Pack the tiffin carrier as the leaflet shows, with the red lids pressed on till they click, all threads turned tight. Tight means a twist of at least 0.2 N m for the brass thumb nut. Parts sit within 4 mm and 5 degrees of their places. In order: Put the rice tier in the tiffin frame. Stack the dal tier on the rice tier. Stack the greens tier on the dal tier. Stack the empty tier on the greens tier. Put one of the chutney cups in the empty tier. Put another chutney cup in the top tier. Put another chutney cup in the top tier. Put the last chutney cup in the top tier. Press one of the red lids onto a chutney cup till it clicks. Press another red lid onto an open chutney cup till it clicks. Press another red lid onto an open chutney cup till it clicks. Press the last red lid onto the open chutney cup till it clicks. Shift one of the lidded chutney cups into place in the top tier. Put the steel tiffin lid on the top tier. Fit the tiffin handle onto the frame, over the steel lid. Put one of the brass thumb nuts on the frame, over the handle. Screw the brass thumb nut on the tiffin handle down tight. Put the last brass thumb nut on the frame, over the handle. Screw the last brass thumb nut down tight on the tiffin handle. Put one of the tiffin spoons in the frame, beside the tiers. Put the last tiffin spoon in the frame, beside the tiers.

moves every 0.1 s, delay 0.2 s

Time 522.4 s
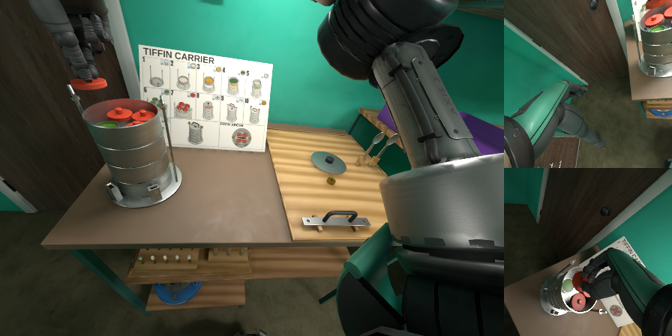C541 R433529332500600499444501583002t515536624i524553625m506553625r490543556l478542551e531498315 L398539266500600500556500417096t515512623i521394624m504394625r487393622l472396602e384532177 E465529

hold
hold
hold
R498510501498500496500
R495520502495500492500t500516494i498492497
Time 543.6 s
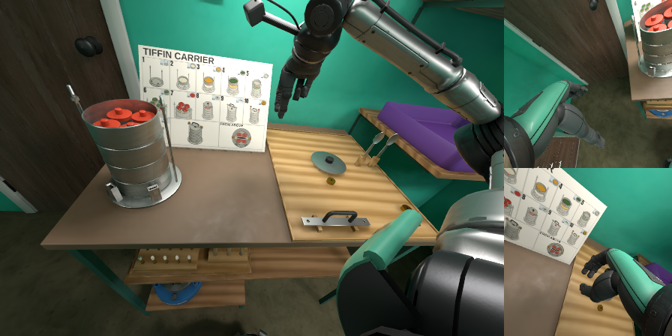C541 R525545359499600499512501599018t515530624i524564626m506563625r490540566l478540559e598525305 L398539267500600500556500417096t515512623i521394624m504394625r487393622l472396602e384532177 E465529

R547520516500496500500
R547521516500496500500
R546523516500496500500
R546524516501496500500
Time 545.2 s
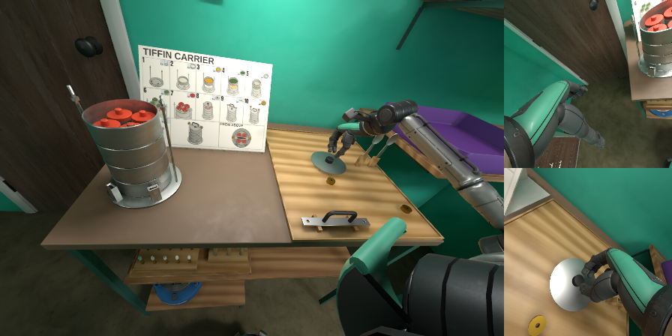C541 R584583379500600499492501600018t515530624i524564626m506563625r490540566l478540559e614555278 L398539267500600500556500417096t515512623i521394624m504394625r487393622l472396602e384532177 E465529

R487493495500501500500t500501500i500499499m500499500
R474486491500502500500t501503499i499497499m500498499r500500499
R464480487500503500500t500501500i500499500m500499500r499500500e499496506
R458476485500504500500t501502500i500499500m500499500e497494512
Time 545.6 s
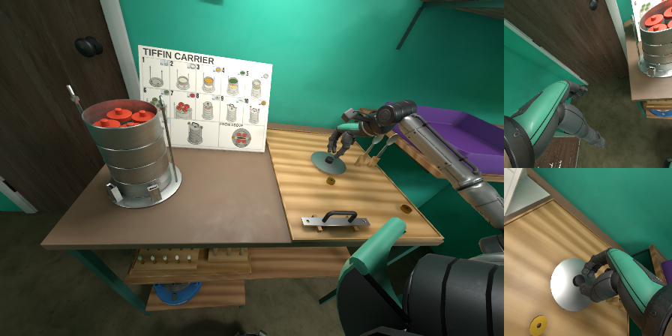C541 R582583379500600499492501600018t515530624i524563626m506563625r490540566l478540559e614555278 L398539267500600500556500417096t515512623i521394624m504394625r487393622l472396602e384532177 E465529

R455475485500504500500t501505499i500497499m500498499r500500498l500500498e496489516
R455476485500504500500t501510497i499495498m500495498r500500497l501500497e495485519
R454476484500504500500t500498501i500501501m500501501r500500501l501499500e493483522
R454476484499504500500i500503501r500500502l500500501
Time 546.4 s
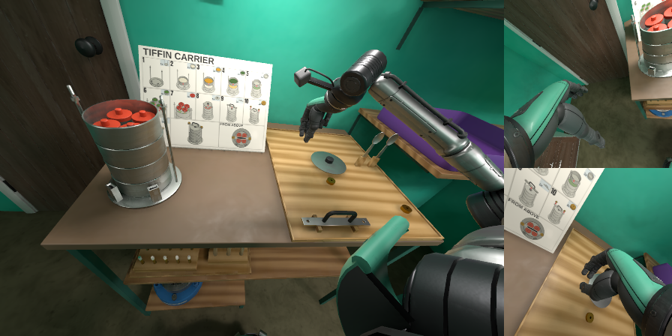C541 R545563366500600500504500600015t515532624i523562625m506562626r490540566l479539559e609542293 L398539267500600500556500417096t515512623i521394624m504394625r487393622l472396602e384532177 E465529

R454477484500504500500
R453478484499504500500e471463524
R453479484499504500500e466462522
R454478484500504500500e463462518
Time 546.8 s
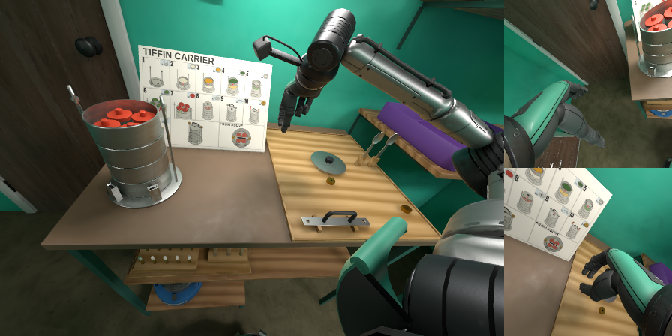C541 R525553359500600500511500599016t515531625i523562625m506562625r490540566l479539560e599529305 L398539267500600500556500417096t515512623i521394624m504394625r487393622l472396602e384532177 E465529

R453479484500504501500
R453479484500505501500
R453481484500504500500
R452482484500504500500
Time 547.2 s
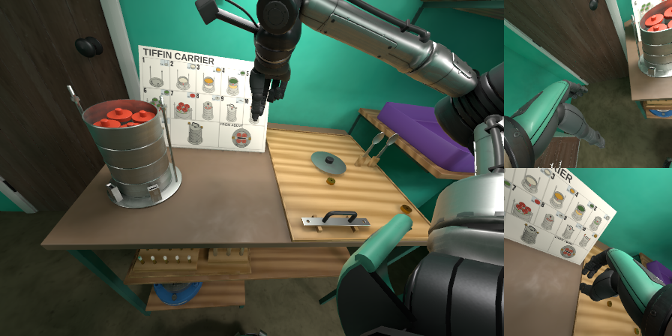C541 R504544352500600500517500599016t515531625i523562625m506562625r490540566l479539560e583512313 L398539267500600500556500417096t515512623i521394624m504394625r487393622l472396602e384532177 E465529

R452482483500504500500e451474502
R452483483500504500500e450476498
R451484483500504501500e449480495
R450487483500504501500e448481490
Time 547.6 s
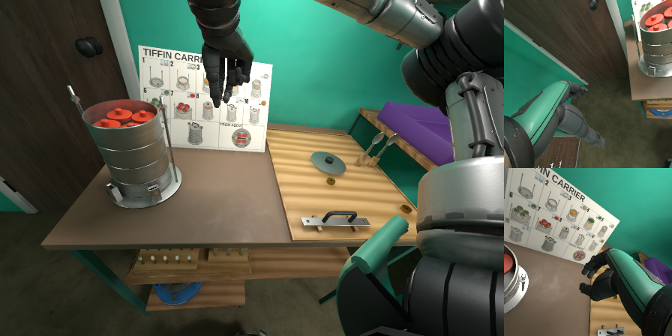C541 R483536345500600500524500597016t515531625i523562625m506562625r490540566l479539560e562501317 L398539267500600500556500417096t515512623i521394624m504394625r487393622l472396602e384532177 E465529

R450490483500504500500e448481484
R451493483500504500500e448487483
R453502484500504501500e451496485
R458512485500504501500e457498483
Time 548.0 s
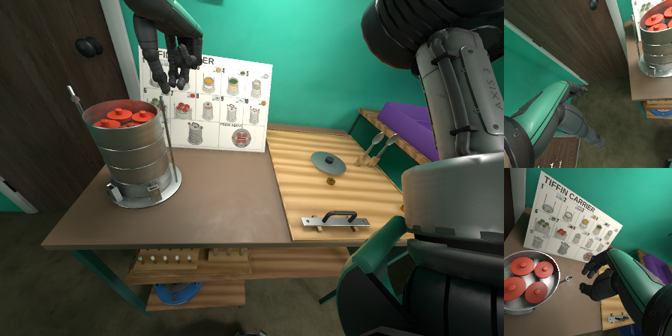C541 R462530338500600500530500595016t515531625i523562625m506562625r490540566l479539560e539492312 L398539267500600500556500417096t515512623i521394624m504394625r487393622l472396602e384532177 E465529

R473520490500503500500e472500488
R488521496501502500500
R497515499
R500508500500500501500
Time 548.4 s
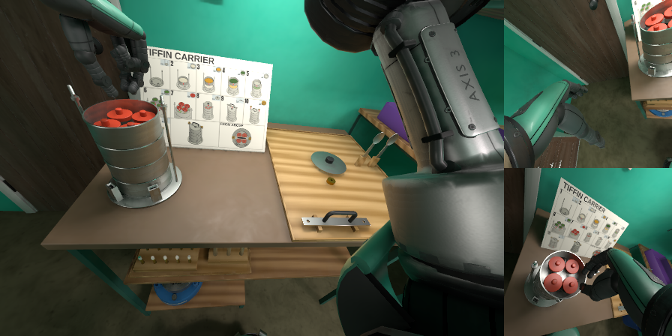C541 R445534332501600499535500594016t515531625i523562625m506562625r490540566l479539560e521491306 L398539267500600500556500417096t515512623i521394624m504394625r487393622l472396602e384532177 E465529

R500502500
hold
hold
hold
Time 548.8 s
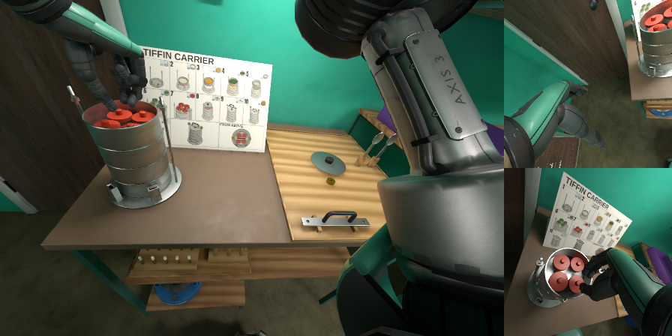C541 R443539331500600500536500593016t515531625i523562625m506562625r490540566l479539560e520492306 L398539267500600500556500417096t515512623i521394624m504394625r487393622l472396602e384532177 E465529

R503510499
R505520499
R504522499
R502518499
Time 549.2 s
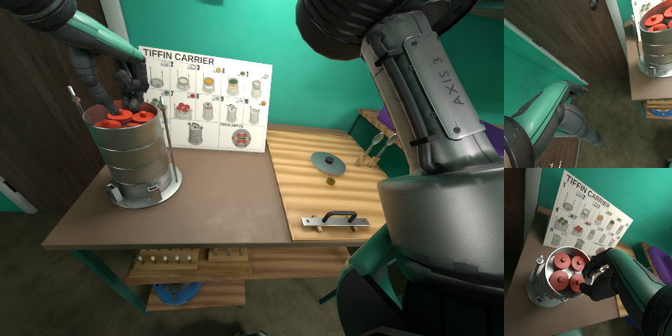C541 R444543331500600500536500593016t515531625i523562625m506562625r490540566l479539560e521494308 L398539267500600500556500417096t515512623i521394624m504394625r487393622l472396602e384532177 E465529

R500511500
R500505500
R500502500
R501501500
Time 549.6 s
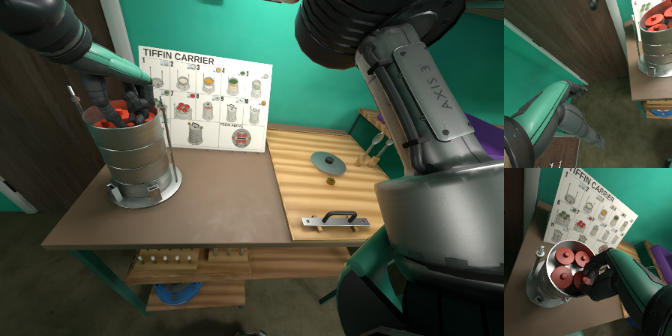C541 R445548331500600500536500593016t515531625i523562625m506562625r490540566l479539560e521495309 L398539267500600500556500417096t515512623i521394624m504394625r487393622l472396602e384532177 E465529

hold
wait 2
Rt500506500i500496500m500495500
hold
R500500500t500506500i500496500m500495500
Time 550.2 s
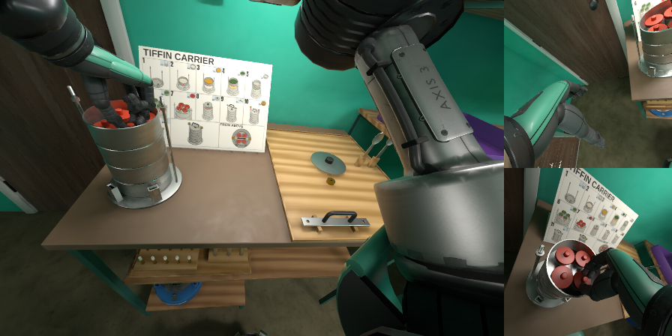C541 R445549331500600500536500593016t515531625i523562625m506562625r490540566l479539560e521496310 L398539267500600500556500417096t515512623i521394624m504394625r487393622l472396602e384532177 E465529

Rt500505500i500495500m500495500
Rt500500499i500495500m500499500
Rt500502499i500499500
Rt500507498i499499499m500497499r500500499l500500499
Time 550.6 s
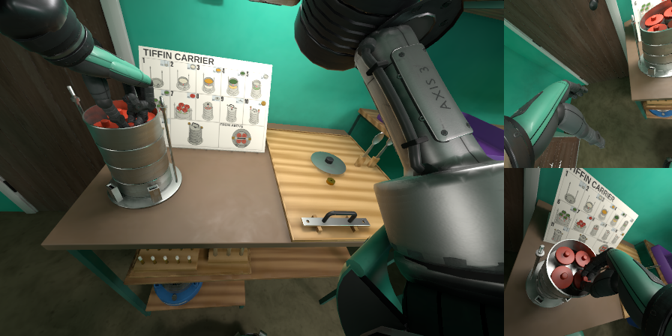C541 R445549331500600500536500593006t515536625i524558626m507557626r490540566l479539560e521496310 L398539267500600500556500417096t515512623i521394624m504394625r487393622l472396602e384532177 E465529

R500500499t501513497i499498499m499496498r500500497l501500497
Rt501510497i499497499
Rt501509497m500495498r500500497
Ri499495498r500500497l501500497
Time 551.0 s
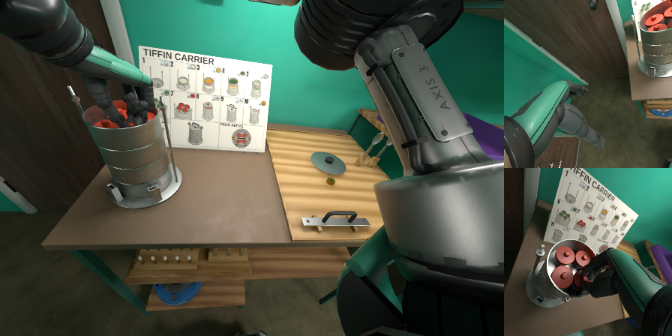C541 R445549331500600500536500593004t515538625i523558626m506557626r490540564l479539558e521496310 L398539267500600500556500417096t515512623i521394624m504394625r487393622l472396602e384532177 E465529

hold
Rr500500497
Rr500500497l500500498
hold
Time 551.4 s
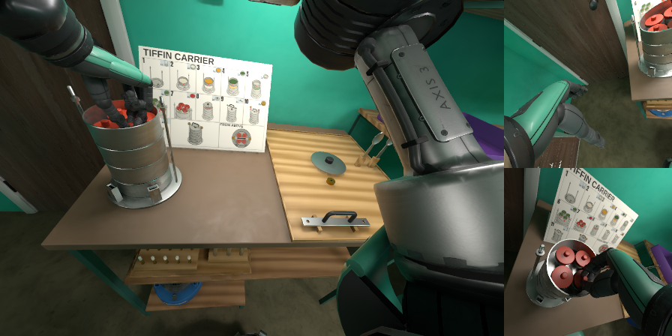C541 R445549331500600500536500593004t516538624i523557625m507556625r490540561l479539555e521496310 L398539267500600500556500417096t515512623i521394624m504394625r487393622l472396602e384532177 E465529

Rt500509497r500501497l500501498
R501499500m499496498
R502498501t500510497l500501499
R503498503r500501499l500501499
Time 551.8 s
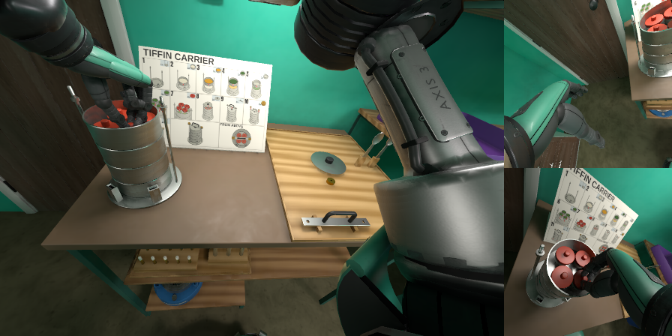C541 R445549331500600500536500593004t515538624i523557625m507556625r490541558l479540552e521496310 L398539267500600500556500417096t515512623i521394624m504394625r487393622l472396602e384532177 E465529

R503499503
hold
R500501500i499495498m500495498r499501499l500501499
hold
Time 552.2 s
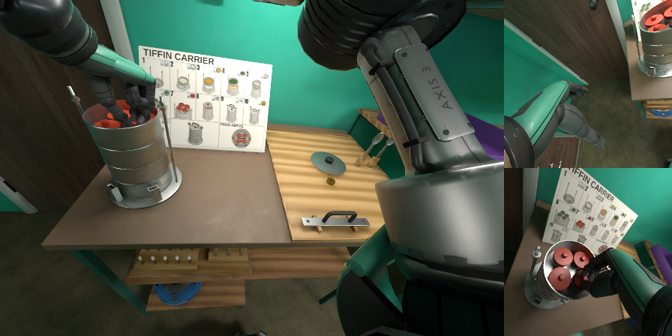C541 R446549332500600500536500593004t515538624i523558625m506556625r490541557l479541551e522496310 L398539267500600500556500417096t515512623i521394624m504394625r487393622l472396602e384532177 E465529

hold
hold
Rt500505499i500497499m500498499
R501499500t500501500i500500501m499500500
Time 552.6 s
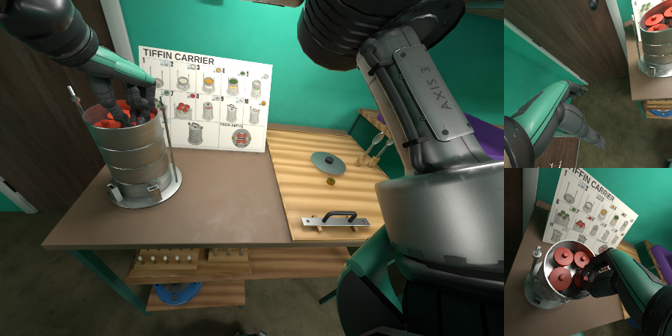C541 R446549332500600500536500593004t515538624i523557625m506556625r490542556l478542551e522496310 L398539267500600500556500417096t515512623i521394624m504394625r487393622l472396602e384532177 E465529

Rt500499500i500501500m500501500
Rt500498500i500502500m500502500
Ri500502499m500502499
Rt500497500i500503500m500503500
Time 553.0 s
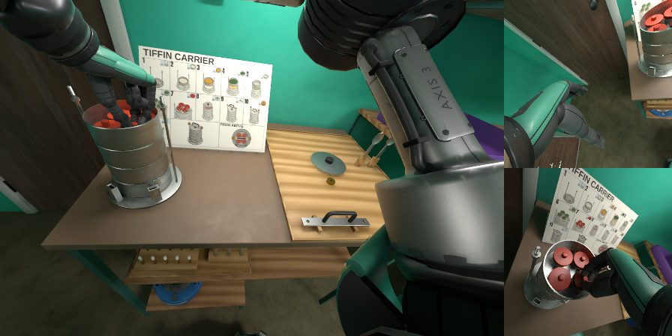C541 R446549332500600500536500593006t515536625i524558626m506557626r490542556l478542551e522496310 L398539267500600500556500417096t515512623i521394624m504394625r487393622l472396602e384532177 E465529

Rt500495500i500505500m500505500r500500503l500498503
Ri500503500r500499504l500499503
Rr501497505l501498506
Rm501501500r500499506l501499503
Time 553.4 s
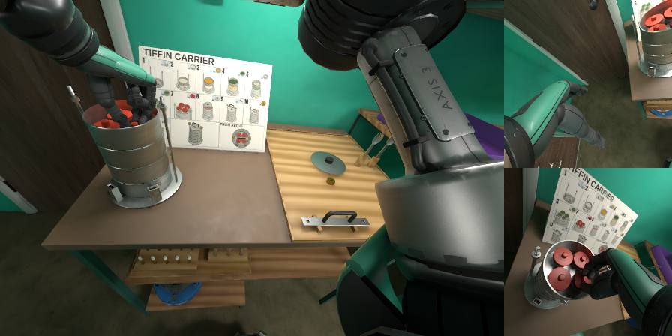C541 R446549332500600500536500593014t515533625i524563625m506562625r490542558l478541552e522496310 L398539267500600500556500417096t515512623i521394624m504394625r487393622l472396602e384532177 E465529

Rl500500502
Rr500501503l500500502
Rr500500502
Rr500500502
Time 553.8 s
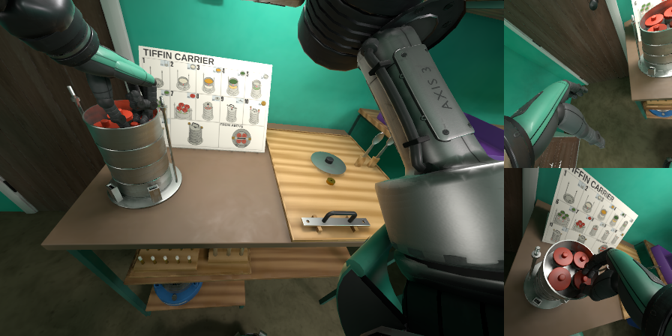C541 R446549332500600500536500593017t515531625i524563625m507563625r490541564l478540556e522496310 L398539267500600500556500417096t515512623i521394624m504394625r487393622l472396602e384532177 E465529

Rl500500502
hold
R500493500e500495496
R500482500l501500501e500492494
R502470505e502491494
R504463515500498500500e505492496
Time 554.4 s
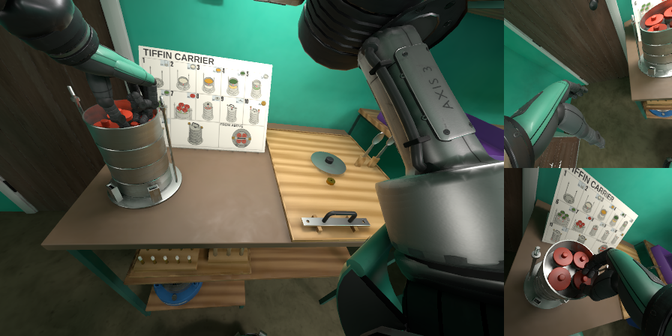C541 R446547332500600500536500593017t515531625i524563625m507563625r490541566l478540559e522494309 L398539267500600500556500417096t515512623i521394624m504394625r487393622l472396602e384532177 E465529

R513467525500497500500e514493500
R527477532500496500500e528496507
R539489534500496500500e539499511
R545498531500496500500e546503512
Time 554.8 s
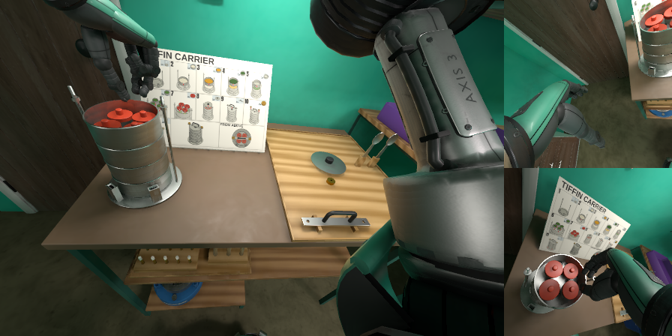C541 R448534338500600500534500594017t515531625i524563625m507563625r490541566l479539560e525491308 L398539267500600500556500417096t515512623i521394624m504394625r487393622l472396602e384532177 E465529

R547504528500495500500e549507511
R548508525500495500500e549510509
R548511523500496500500e549513507
R548512522500496500500e548515504
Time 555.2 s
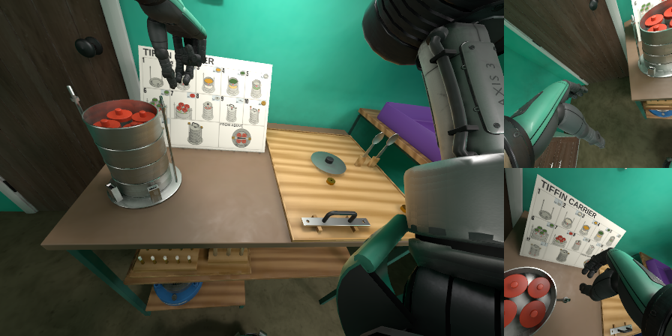C541 R469533353500600499526501596017t515531625i524563625m507563625r490541566l479539560e549494314 L398539267500600500556500417096t515512623i521394624m504394625r487393622l472396602e384532177 E465529

R549514521500496500500e547518501
R549516519500496500500e546526501
R548516519501496500500e544532500
R548517518500496500500e541531496
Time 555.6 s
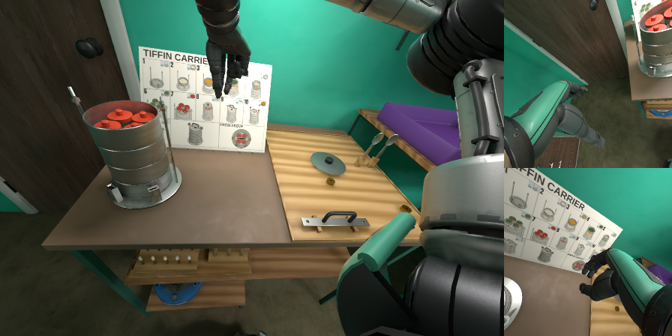C540 R487538362499600499521501598017t515531625i524563625m507563625r490541566l479539560e565499315 L398539267500600500556500417096t515512623i521394624m504394625r487393622l472396602e384532177 E465529

R548518517500496500500e539533493
R549518516500496500500e539535489
R549519516500496499500
R549519515500496499500
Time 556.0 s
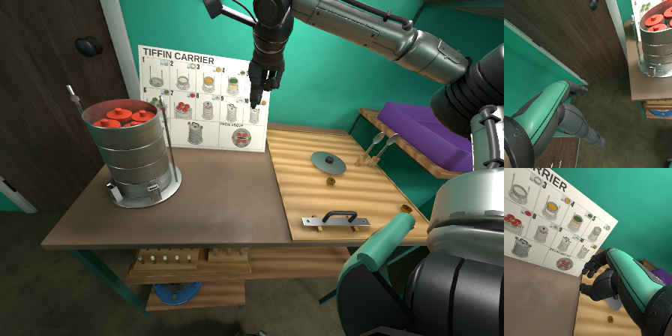C541 R508545369499600500515501599017t515531625i524563625m507563625r490541566l479539560e583513313 L398539267500600500556500417096t515512623i521394624m504394625r487393622l472396602e384532177 E465529

R548520514500496500500
R548521513501496500500
R549521513501495500500
R549521512500495500500
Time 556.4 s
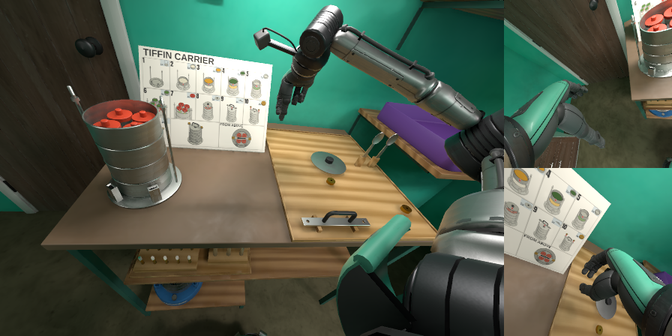C541 R530554376500600499509501600017t515531625i524563625m507563625r490541566l479539560e598527306 L398539267500600500556500417096t515512623i521394624m504394625r487393622l472396602e384532177 E465529

R549522511500496500500
R549523509501496500500e514526477
R548523507501496500500e511526479
R548524505500496500500
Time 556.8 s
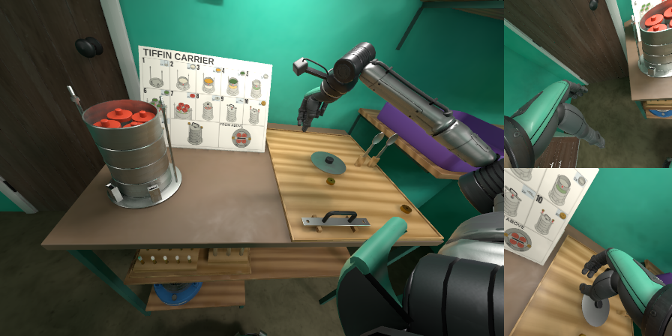C541 R551564381500600499502501600017t515531625i524563625m507563625r490541566l479539560e607539297 L398539267500600500556500417096t515512623i521394624m504394625r487393622l472396602e384532177 E465529

R548525502500496500500
R545524497500496500500
R537522492500497500500
R526518489501498500500e504517480
